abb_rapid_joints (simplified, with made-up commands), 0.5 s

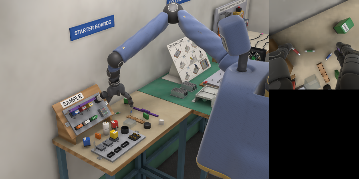R joints 119 12 -128 99 -65 20 -68, 785 -58 32, 5 -18 -98, -52 -84 13, 145, tips 0 -84 177, 15 83 178, -15 83 178. Torso joints 580. Camera -343 1392 1069, 51 -74 -45, -83 -56 -1
MoveAbsJ [119.5,11.8,-128.4,98.6,-65.3,19.8,-68.1], v10, fine, tool0;
g_MoveTo 144.7;
Set_thumb [0.0,-84.5,176.6];
Set_index [15.2,82.7,177.8];
Set_middle [-15.2,82.8,178.0];
Set_torso [580.3];

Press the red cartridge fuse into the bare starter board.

MoveAbsJ [119.9,11.6,-128.1,100.0,-67.0,21.5,-67.7], v50, fine, tool0;
g_MoveTo 144.4;
Set_thumb [0.0,-84.0,176.8];
Set_index [15.2,81.8,178.0];
Set_middle [-15.2,82.4,177.8];
